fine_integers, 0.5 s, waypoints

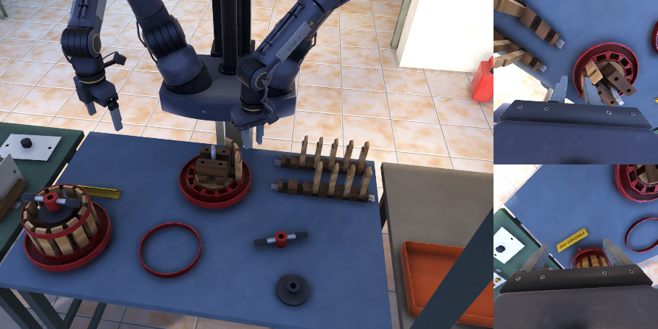R 393 -310 247, -1 0 -100, 56 83 0, 100. L 388 96 177, -1 0 -100, 50 -87 -1, 30. Base. Camera 1242 119 931, -71 -3 -70, -5 100 0
39302,-30951,24723,-9223,-29968,50,10045,38798,9552,17697,-30326,-8091,152,3014,0,0,0

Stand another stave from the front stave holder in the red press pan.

39294,-30948,24727,-9224,-29973,52,10045,36382,14306,17070,-25284,-18684,148,3014,1,15,0
